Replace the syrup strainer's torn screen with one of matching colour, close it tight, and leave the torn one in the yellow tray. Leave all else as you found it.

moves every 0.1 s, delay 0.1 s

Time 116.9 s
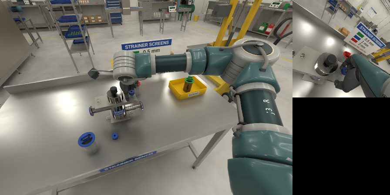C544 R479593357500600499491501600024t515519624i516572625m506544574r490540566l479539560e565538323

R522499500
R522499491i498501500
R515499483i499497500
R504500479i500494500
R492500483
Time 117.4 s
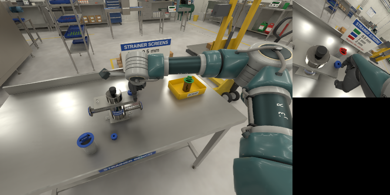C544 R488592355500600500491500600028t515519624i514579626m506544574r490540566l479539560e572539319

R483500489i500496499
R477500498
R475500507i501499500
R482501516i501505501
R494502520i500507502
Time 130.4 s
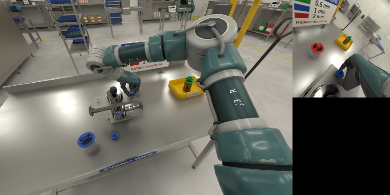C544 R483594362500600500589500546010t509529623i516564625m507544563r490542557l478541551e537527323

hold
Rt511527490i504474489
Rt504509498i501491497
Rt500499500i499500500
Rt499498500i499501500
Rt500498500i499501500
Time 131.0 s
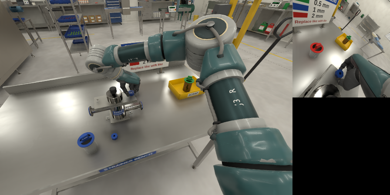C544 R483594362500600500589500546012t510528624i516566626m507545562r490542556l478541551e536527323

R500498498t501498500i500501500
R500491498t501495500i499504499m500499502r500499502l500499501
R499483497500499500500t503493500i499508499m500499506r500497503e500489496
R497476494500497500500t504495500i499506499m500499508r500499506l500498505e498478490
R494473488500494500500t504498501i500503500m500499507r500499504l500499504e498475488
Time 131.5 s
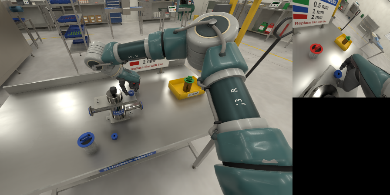C544 R483590361500600500589500546020t510522624i515571625m507544565r490541558l478541552e536525323

R489472478500489500500m500500506r500500503l501498504e501478488
R485474469500485500500i500499500r500500502l501500504
R482483461500483500500i500499500r500500502l501500504
R480493457500482500500r500500502
R480502457500482500500r500500502
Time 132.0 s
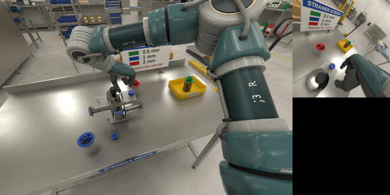C544 R477578350500600500577500563023t514520625i515574625m507543574r490540563l479539558e536513317

R481507459500482500500t501500500r500500502
R484516465499482500500
R487525472499482500500
R490535480499482500500
R493542484500482500500e493515509
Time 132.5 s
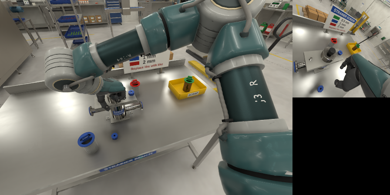C544 R468584331500600500553500585023t515520625i515573625m507544574r490540566l479539560e533512317

R494547487500482500500e493520511
R495547488500483500500e495527514
R496544489500484500500
R496538490500486500500
R496528492500489500500
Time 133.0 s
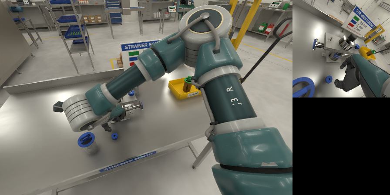C544 R465607325500600500524500597023t515520625i515573625m507544574r490540566l479539560e530524322

R498518495500493501500
R499508497
R500502498500499500500
R499500499
hold
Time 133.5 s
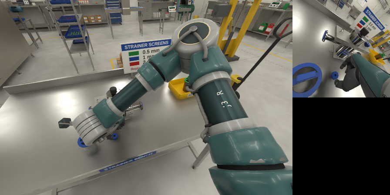C544 R464616323500600500512500599023t515520625i515573625m507544574r490540566l479539560e529529324

hold
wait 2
R500505499500502500500
R500511499500504500500
R500516499501505500500e495519506
R500518499501504500500e498526508
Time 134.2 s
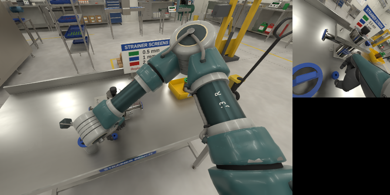C544 R464618323500600500515500599023t515520625i515573625m507544574r490540566l479539560e527530325

R500516499500503500500e499522506
R500512499
R499506498
hold
hold
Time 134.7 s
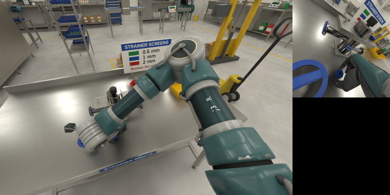C544 R464625323500600500519500598023t515520625i515573625m507544574r490540566l479539560e526539327

hold
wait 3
Rt500506499i500496500
hold
Rt500505500i500496500
Rt500503500i500496500
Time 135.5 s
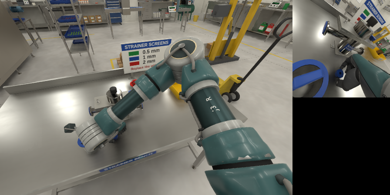C544 R464625323500600500519500598017t515525624i515570625m507544574r490540566l479539560e526539327

Rt500503500i500496500
Rt500504500i500496500
Rt500499500i499500500
Rt500503499i500496499
Rt500508498i501492498m500500497r500500497l500500498
Rt501511497i502489497
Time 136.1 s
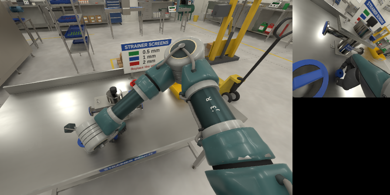C544 R464625323500600500519500598014t515526624i515567625m507544574r490540566l479539560e526538327

R500495499m500500497r500500497l501500497
R499485499t501511497i502490497m500500497r500500497l501501497
R499473500t501510498m500500497r500500497
R497464502500499500500m500500497r500500497l500500498
R496456504m500500497r500500497l500500498
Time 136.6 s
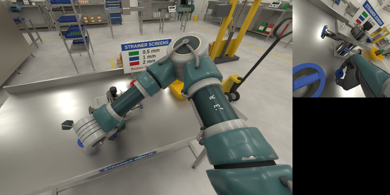C544 R464620323500600500519500598012t515528624i516566625m507544569r490540561l479540556e528535326

R494449507500499500500
R493445508501498500500m500500497r500501498l500501498
R492445509
R488452516500498500500
R480463527m500501498r499501499l500501498
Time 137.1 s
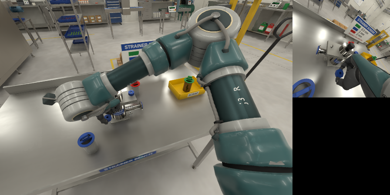C544 R462594327500600501517499599012t515528624i516566625m507544565r491541558l479541553e534522321

R473477537500498500500
R470490541
R473500537501498500500r500501499
R479506529
R487511518501499500500
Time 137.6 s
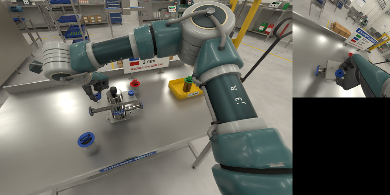C544 R450583346500600499514501599012t515528624i516566625m507545563r490542557l478542551e529522321

R493514507
R498513500
R499507498
hold
hold
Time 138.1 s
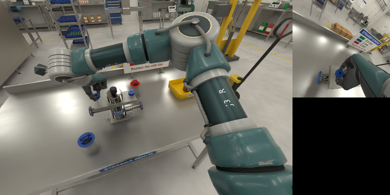C544 R446588351500600500513500599012t515528624i516566625m507545563r490542556l478542551e525525322

hold
Rt502511497i500490498r500501499
hold
hold
R500501498
R499502497
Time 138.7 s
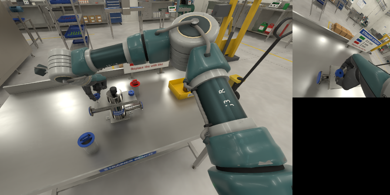C544 R446588351500600500513500599012t516528624i515566625m507545563r490543556l478542551e525525322

R499503498
R499504498
R500506499
R500507498
R499507499
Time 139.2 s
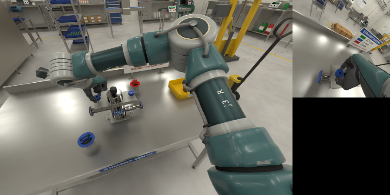C544 R446591350500600500513500599012t516528624i515566625m507545563r490543556l478542551e525526322

R499506499500501500500t500510498i502489497
R499503499500508500500
R500501499500514500500e486499497
R500501498500511500500
R500501498
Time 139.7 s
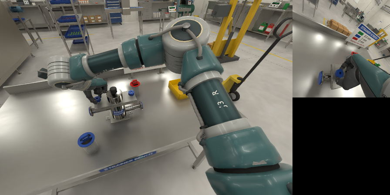C544 R446593350500600500525500597012t515528624i515565625m507545563r490543556l478542551e522527322

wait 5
Rt501505499i501495499
Rt499500500i500499500
R500501499t500499500i500501500
Rt500498500i500502500
Rt500498500i500502500
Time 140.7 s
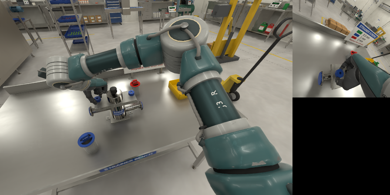C544 R446593350500600500526500596015t515526624i516567625m507545563r490543556l478542551e521527322

R499499498t500498500i500503500
R498498493t500493500i500506500m500499504r500499504l500499503
R497496488t500494500m500498507
R503497483i499504500m500498507r500498507l501498506
R509498480i499501500m499500506l500499504
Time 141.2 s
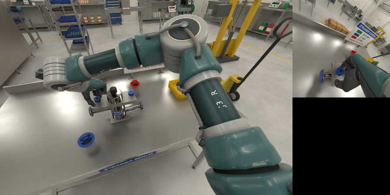C544 R446592348500600500526500596025t515520624i515577626m507543568r490542559l478541553e521526322

R507499477m499501505r500500504l500500503
R498499478i500494499r500500502l500500502
R487500485i501495499r500500502
R480501494i501495500
R478501506i502497500r500500502l500500501
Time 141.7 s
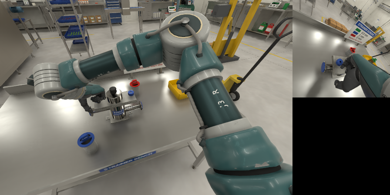C544 R445592339500600500527500596025t515519624i514574625m506543573r490541565l478540558e520525321

R481501516m500500501r500499501
R492502521i501504501
R503501520i500506501l501500501
R513500513i499506501
R520499504i499506501
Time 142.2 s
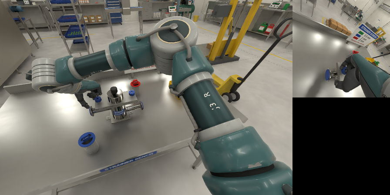C544 R441593347500600500526500597023t515519624i517571625m506543574r490540566l479539559e516527320

R522499493i498506500
R520500483
R509500478i498496499
R498500479i499494500
R487500486i500495500
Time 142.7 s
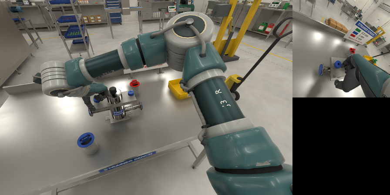C544 R448592341499600500526500596027t515519624i514579625m506543574r490540566l479540560e522525322

R481500495
R479500506i501496500
R480501516i501500500
R490502521i501504501
R503501521i500507501
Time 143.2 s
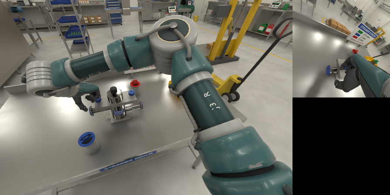C544 R440592343500600500526500596022t515519624i515569625m506543574r490540566l479540560e515527321

R514500514i500506501
R520499504i499505500
R522499492
R520499483
R509499478i499496500
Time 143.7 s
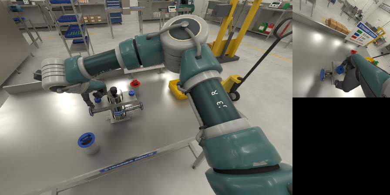C544 R447593345500600500526500597028t515519624i515581626m506543574r490540566l479540560e521526321

R498500479i500494500
R487500486i500496500
R480500494i501495500
R478501506i501496500
R481502516i501500500
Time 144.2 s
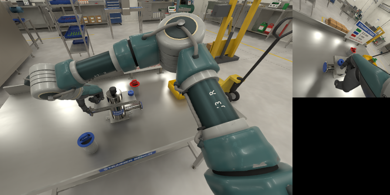C544 R443592339500600500527500596024t515519624i514572625m506543574r490540566l479540560e518526321

R491502521i501504500
R503501521i500506500
R514500514i500507501
R519499506i499505501
R517499504
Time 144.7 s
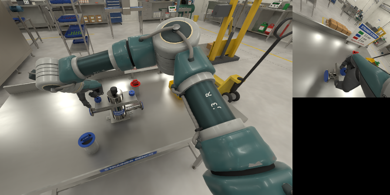C544 R443593347500600500526500597025t515519624i517575625m506543574r490540566l479540560e517528321

R510500506
R503500506
R500501505i500498499
hold
Ri500498500
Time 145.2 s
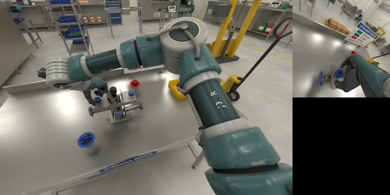C544 R446593350500600500526500596026t515519624i515576625m506543574r490540566l479540560e521528322

hold
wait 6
R499499497
R500499493
R508499484
R515499476
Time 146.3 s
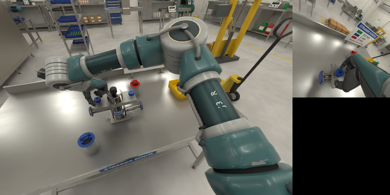C544 R446593349500600500526500596025t515519624i515575626m506543574r490540566l479540560e521527322

R510499471e506491497
R498499471
R482500480
R473500492
R474500508
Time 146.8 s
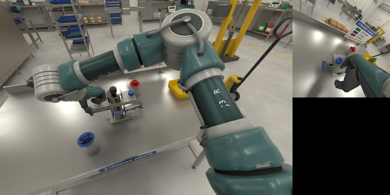C544 R445593338500600500526500596025t515519624i515575626m506543574r490540566l479540560e520524321

R481500520
R493500524
R505501522i499504500
R516500513
R522499504i499504500
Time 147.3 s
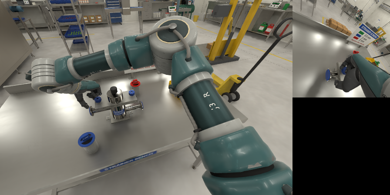C544 R441593347500600500526500596025t515519624i515574625m506543574r490540566l479540560e515527320

R522499492
R519499483
R509500477i499496499
R498500478i500494499
R487500486i500497500
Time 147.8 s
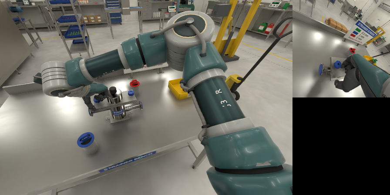C544 R448593341499600500526500596026t515519624i514577625m506543574r490540566l479540560e522525321

R481500495i501498500
R479500505i501498501
R480501515i501501501
R490502521i501505501
R502502522i500507501
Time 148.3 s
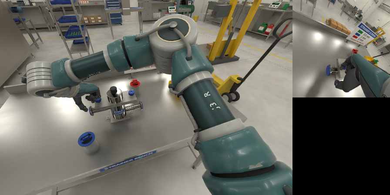C544 R440593343500600500526500596022t515519624i515569625m506543574r490540566l479540560e515526321

R514500514i500508501
R521499504i499507501
R523499493i498506500
R520499484
R510500478i498497499
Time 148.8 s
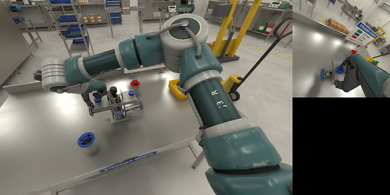C544 R447593345500600500526500597029t515519624i515582626m506543574r490540566l479540560e521526321

R498500479i499495499
R487500486i500495500
R481500495i501496500
R479500506
R480501516
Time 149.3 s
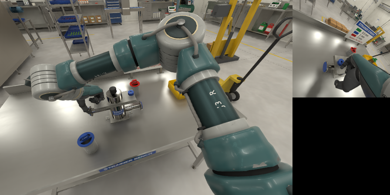C544 R443593339500600500527500596024t515519624i514572625m506543574r490540566l479540560e518525321

R490502521i501504501
R503501521i500507501
R514500514i500507501
R521499505i499507501
R523499493i498506500
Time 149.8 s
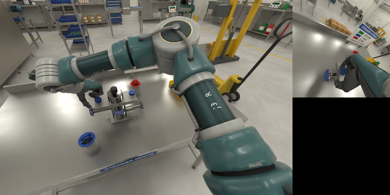C544 R442593347500600500526500597025t515519624i517575626m506543574r490540566l479540560e517527321

R520500484i498501500
R510500479i498496500
R498500479i499494500
R487500486i500495499
R481500495i501496499
